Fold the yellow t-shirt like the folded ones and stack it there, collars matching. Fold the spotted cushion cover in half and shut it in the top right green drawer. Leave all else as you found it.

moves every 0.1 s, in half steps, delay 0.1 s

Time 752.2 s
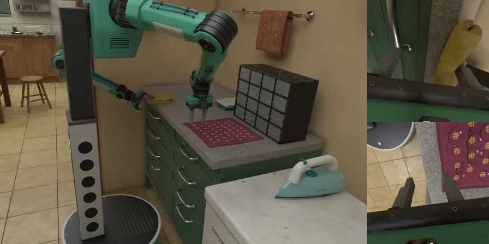C522 R521618547496600508592500540050e525513465 L455649684587545520543411510091e331576653

L503492502504500481500
L502494501505500484488
L503490502503500485500
L499494502502500487491
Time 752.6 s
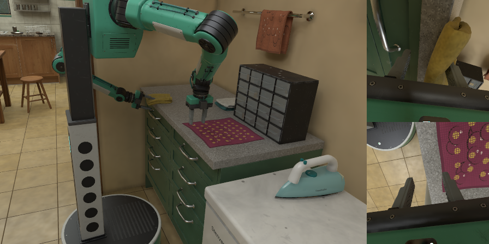C522 R521618547496600508592500540050e525513465 L457646685593530522530405507060e333579646

L499492502504500488500
L497492500503500490492
L497490500501500491500
L494494501500500493491
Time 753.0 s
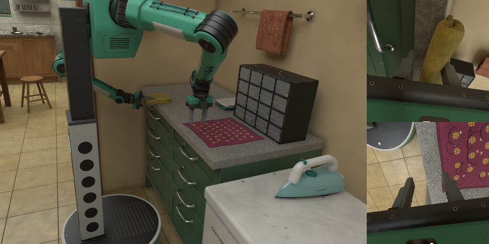C522 R521618547496600508592500540050e525513465 L457644685595521522521402505044e335580642

L496492502502500494500
L497492500501500496491
L497490500
L496494499500500500490
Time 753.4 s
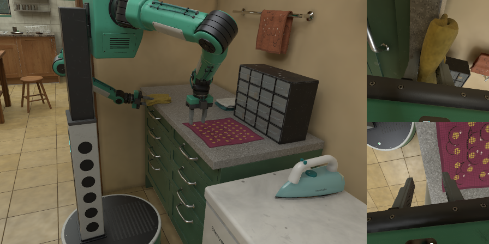C522 R521618547496600508592500540050e525513465 L457642685596517522517401504027e335580641

L496492499
L494494501499500502491
L496494502
L496496499500500500495
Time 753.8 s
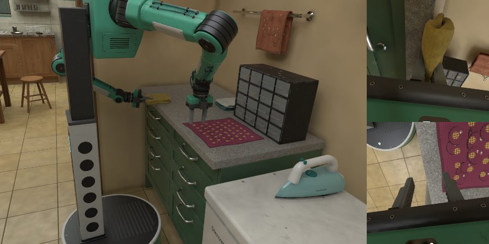C522 R521618547496600508592500540050e525513465 L456640685596517522517401504010e334579641

L497494500500500500495
L497494500
L497494500
hold
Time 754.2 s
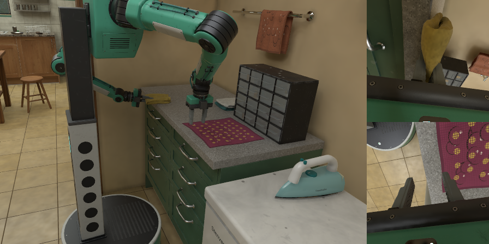C522 R521618547496600508592500540050e525513465 L456639685596517522517402504007e333579641

hold
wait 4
L498488499500498507500
L504474498498498516500
L511460495494496525500
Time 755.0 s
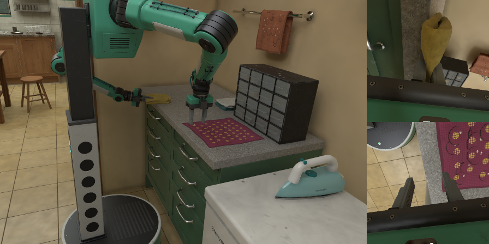C522 R521618547496600508592500540050e525513465 L456638685595520523519402505007e332578641

L515452493492494531500
L517446490491494533500
L520444490494494532500e494486572
L521446488494494532500
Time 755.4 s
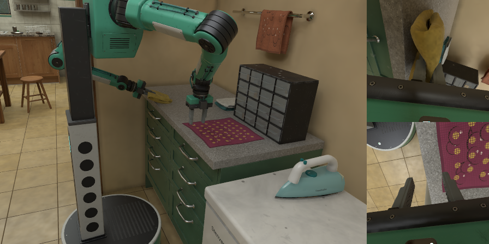C522 R521618547496600508592500540050e525513465 L460628683588541524539409511007e327573651

L522448486495494534500
L523450485496496532500
L526450484498498533500
L531452485500502534500
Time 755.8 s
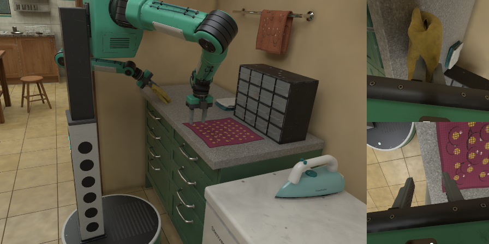C522 R521618547496600508592500540050e525513465 L465617680574562526560421515007e332575665

L537456487501506533500
L540462492505512531500e607546563
L544466495506518529500
L544472497507522528500
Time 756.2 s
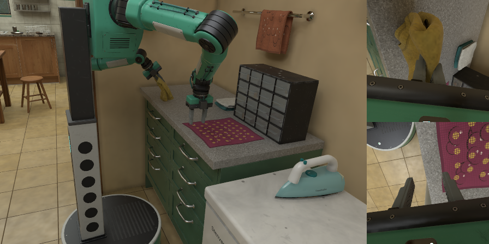C522 R521618547496600508592500540050e525513465 L474607678559577524577437511007e351585677

L544476497510526524500
L543478499511528523500
L541478498512528521500
L541480498511528518500
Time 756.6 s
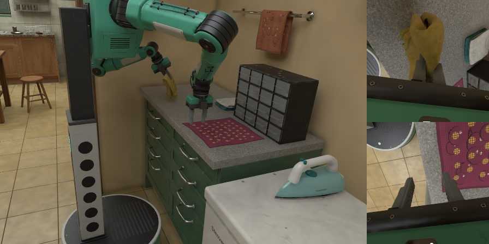C522 R521618547496600508592500540050e525513465 L484602677548585520588453491007e374589688

L540482499511530515500
L540486499512532514500
L536488499512532511500
L534490498513532509500
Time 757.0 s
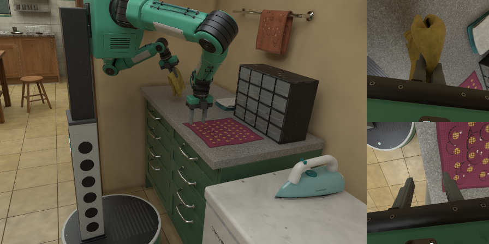C522 R521618547496600508592500540050e524513465 L493598677541589518588466467007e391589695

L533490499513532509500
L531490498513532509500
L528492498511532508500e543478529
L527492500511532508500
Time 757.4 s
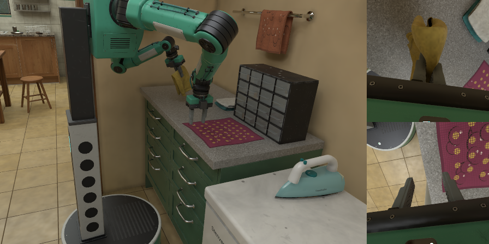C522 R521618547496600508592500540050e524513465 L501597676539590517580476444007e402586701

L527492500512532507500
L527494500514534508500
L526494499514534508500
L526492499512534507500
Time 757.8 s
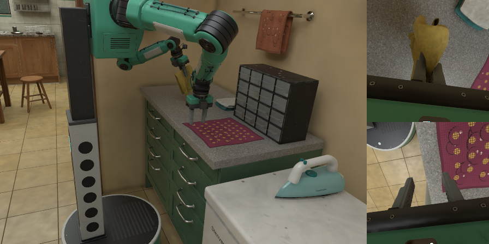C522 R521618547496600508592500540050e524513465 L508596676538591517564487425007e410581706

L527494497511532508500
L527494500512532507500
L527494500512534507500
L526494499512534507500
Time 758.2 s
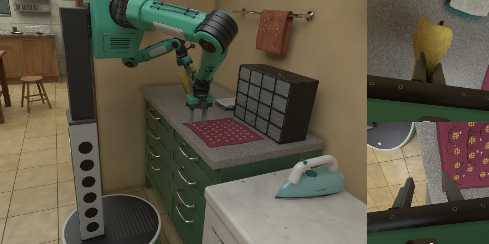C522 R521618547496600508592500540050e524513465 L514595675537592516544498410007e418577709

L527494497512534507500
L527494497512532507500
L528494498511532505500
L530494497512534504500
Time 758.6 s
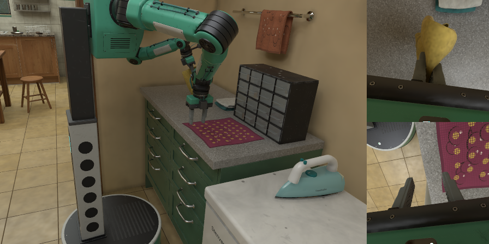C522 R521618547496600508592500540050e524513465 L521594675536592516520509402007e425572712

L530496497514534505500
L528496496514534505500
L528496496512534504500
L528496498513534502500
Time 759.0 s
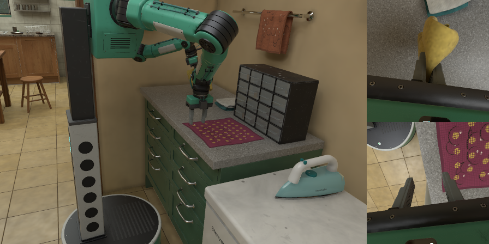C522 R521618547496600508592500540050e524513465 L528593674536592516495519402007e431568713

L528494498515532503500
L528496496515532503500
L528496496515532503500
L528496496516534502500
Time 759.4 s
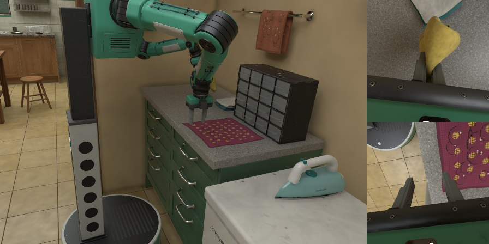C522 R521618547496600508592500540050e524513465 L534593673537591516471528409007e437564714

L529496494514534501500
L531496495514532501500
L530496497516532502500e530474502
L531496495516532502500
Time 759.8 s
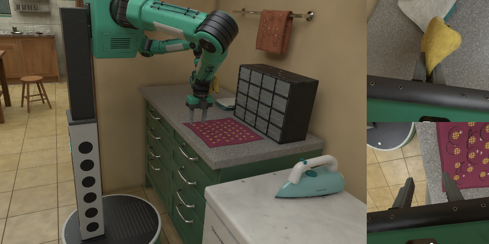C522 R521618547496600508592500540050e524513465 L542593672540590517449537423007e443560714

L536496494516532502500
L542496493517532500500
L546496494518532499500
L551496495518530499500
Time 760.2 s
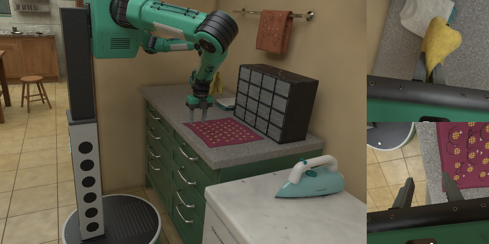C522 R521618547496600508592500540050e524513464 L550592671543588518432545442007e450555713

L554498494518530499500
L545498496516522499500
L534496498510514497500
L517498500
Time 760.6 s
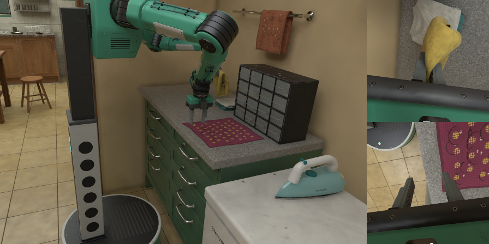C522 R521618547496600508592500540050e524513464 L562592670547586520422551464007e457551710

hold
L496496502501500498500
hold
hold
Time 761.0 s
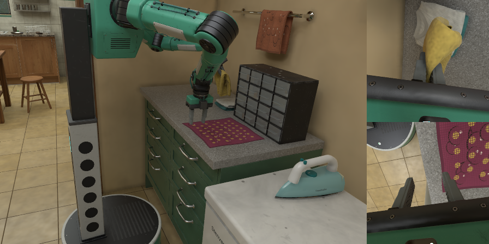C522 R521618547496600508592500540050e524513464 L564592670549585521422553467007e459550709

hold
hold
hold
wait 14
L506498505504500495500
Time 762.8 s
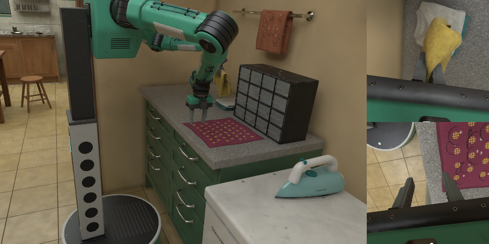C522 R521618547496600508592500540050e524513464 L564592669549585521422553467007e459550709

L519500509505500489500
L533500512507500483500
L541502515510500480500
L543504516510500475500
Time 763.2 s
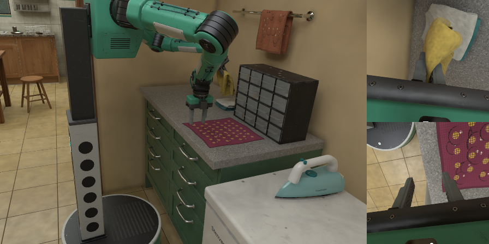C522 R521618547496600508592500540050e524513464 L570593671556579524427561469007e459551708

L540506517510500475500
L535506516510502475500
L534506515510502475500
L534508515512500474500
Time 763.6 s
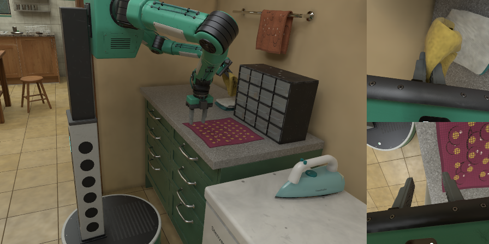C522 R521618547496600508592500540050e524513464 L579594675569566530439575474007e460553705

L534510515512498474500
L529512514510500475500
L527512514510500475500e505514479
L520510510508500479500
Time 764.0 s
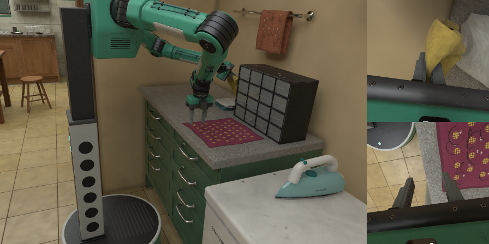C522 R521618547496600508592500540050e524513464 L587597678580550535454587480007e460557701

L512508507506500485500
L504504505
R497498500
L497496500501500498500
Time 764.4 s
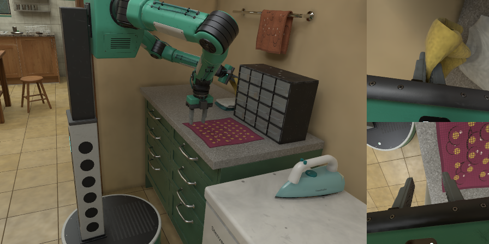C522 R521618547496600508592500540050e524513465 L590599679584541536462591484007e461560698

hold
hold
hold
hold
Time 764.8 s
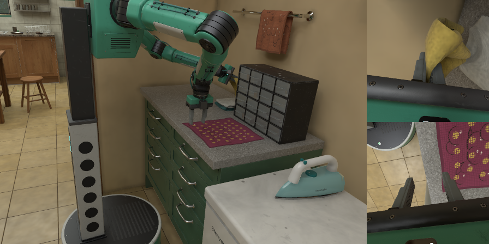C522 R521618547496600508592500540050e524513465 L590599679584541536462591484007e461560698

hold
hold
hold
hold
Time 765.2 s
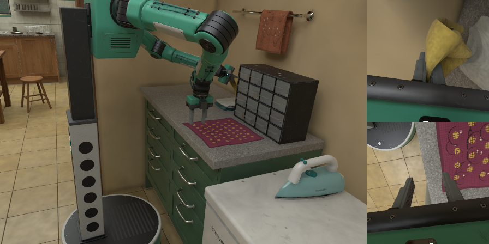C522 R521618547496600508592500540050e524513465 L590599679584541536462591484007e461560698

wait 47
L495496504
L494496508 B500500498
L489498515501498498500 B500500495
L486498519501496498500 B500499492
L481498526498496499500 B500499490
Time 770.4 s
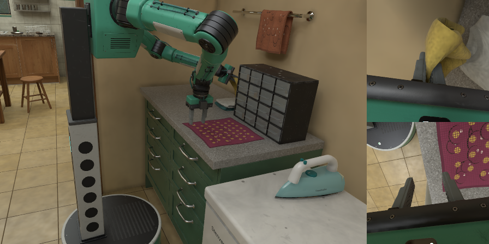C522 R521618546496600508592500539050e524513464 L590599679584541536462591484007e461560699

L479496532498496499500 B500499488
L475498538500494500500 B501499486
L473498544501494498500 B501499484
L470498548501492498500 B500499482
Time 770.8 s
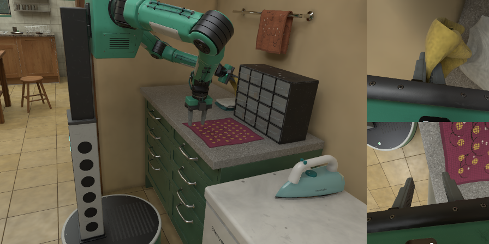C522 R520618542497600508593500536050e520513459 L590599679584541536462591484007e461560700

L468498551500492500500 B500499481
L466496554500492500500e476494530 B500499480
L463496557501492498500e475492531 B501499478
L464498560501490498500 B501499477
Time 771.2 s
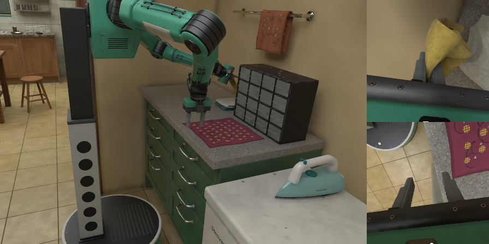C522 R518618535497600509595500530050e513513453 L590599679584541536462591484007e462560703

L464498560500490500500 B500498477
L462498562500490500500 B500498477
L461496561501490498500 B501498477
L462498559501490498500 B501499477
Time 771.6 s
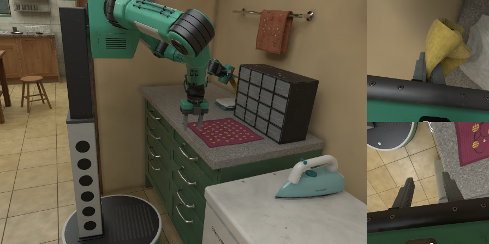C522 R515618528498600509597500524050e504513445 L590599679584541536462591484007e465559706

L464500560500492500500 B500499477
L466498557500492500500 B500499478
L468496554501492498500e477490528 B500499480
L470496548501492498500 B500499482
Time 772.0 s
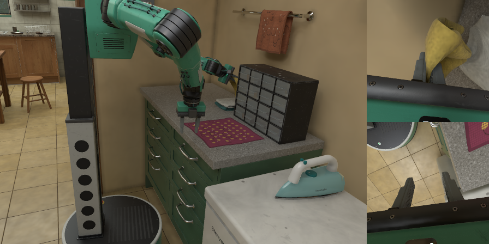C522 R512618520498600509599500517050e495513439 L590599679584541536462591484007e466559709

L471498546500492500500 B501499483
L473500540500494500500 B501499484
L480498535500496500500 B500499486
L483496530501496498500 B500499489
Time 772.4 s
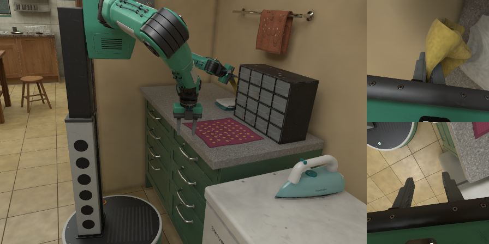C522 R509618514499600509599500512050e488513434 L590599679584541536462591484007e468557711

L484496523501496498500 B500499492
L489498515 B500499494
L493498510 B500500496
hold
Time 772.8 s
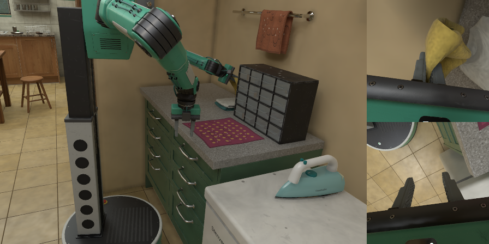C522 R507618511499600509600500509050e484513432 L590599678584541536462591484007e469556711

hold
hold
hold
hold
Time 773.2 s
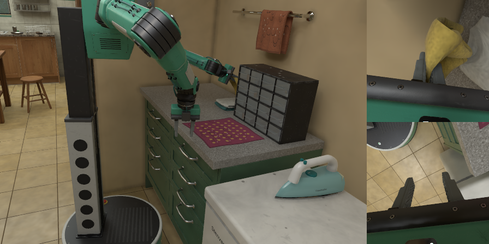C522 R507618511499600509600500509050e483513432 L590599679584541536462591484007e469556712

hold
hold
hold
hold
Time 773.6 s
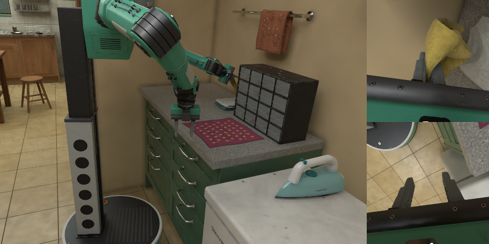C522 R507618511499600509600500509050e483513432 L590599679584541536462591484007e469556712

L494494501496500505500
L493490500495500511500
L491486499493500517500
L488486496490500525500
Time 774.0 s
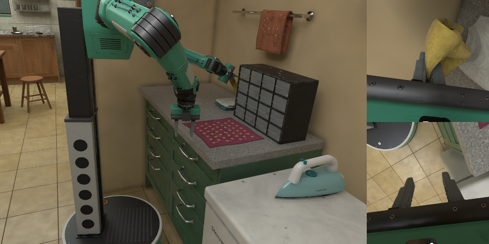C522 R507618511499600509600500509050e483513432 L590598679582545535458589482007e470555713

L485484497487500528500
L485486497487500528500
L486488495488500526500
L486488495488500526500
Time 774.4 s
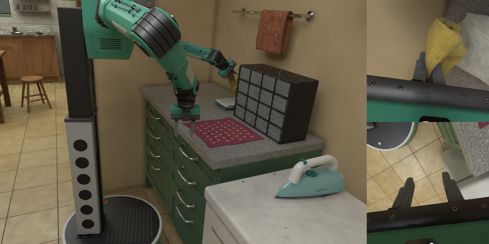C522 R507618511499600509600500509050e483513432 L587596678571563530442578475007e472550715

L484490495487500528500
L484492495487500528500
L485494494489500529500
L486494495489500529500
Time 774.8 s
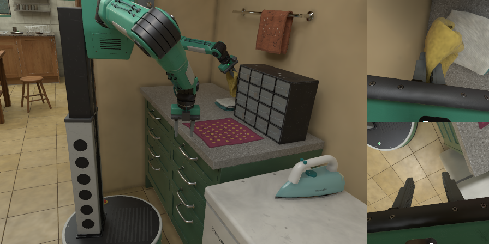C522 R507618511499600509600500509050e483513432 L584594677557579524428562469007e475545715

L485494494487500528500
L484494495488500526500
L482496494488500526500
L482496494487500528500
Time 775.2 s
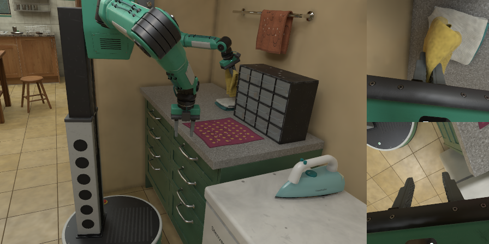C522 R507618511499600509600500509050e483513432 L582593675539590517417543465007e479543714

L483496493487500528500
L483494493487500528500
L481496491487500528500
L480496493489500529500
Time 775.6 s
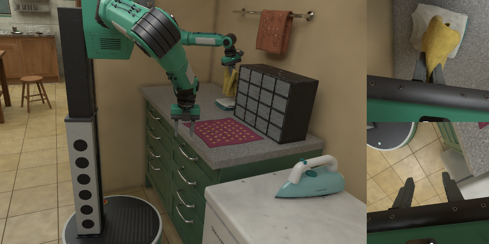C522 R507618511499600509600500509050e483513432 L578593674520598508410521461007e483541711

L482496494489500529500
L482496494487500528500
L480498493487500528500
L480498493488500526500e526490477
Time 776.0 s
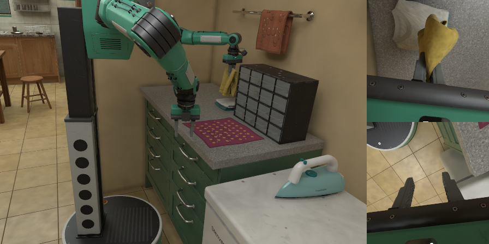C522 R507618511499600509600500509050e483513432 L575592672499600499408498461007e488540707

L484498495491500523500
L488498496493500517500
hold
hold
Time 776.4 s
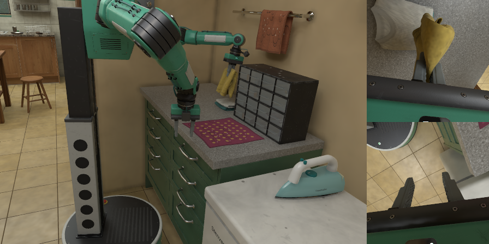C522 R507618511499600509600500509050e483513432 L572592671482598492410480461007e492538703

hold
hold
hold
hold
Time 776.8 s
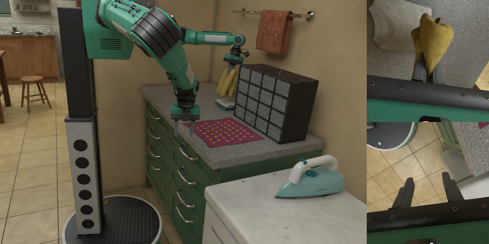C522 R507618511499600509600500509050e483513432 L572592671481598492410480461007e492538703

L497498500499500502500
hold
hold
hold
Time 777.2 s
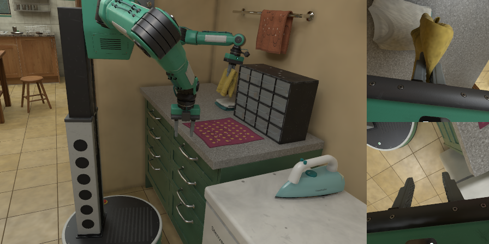C522 R507618511499600509600500509050e483513432 L572592671481598492410479461007e492538703

hold
hold
hold
hold
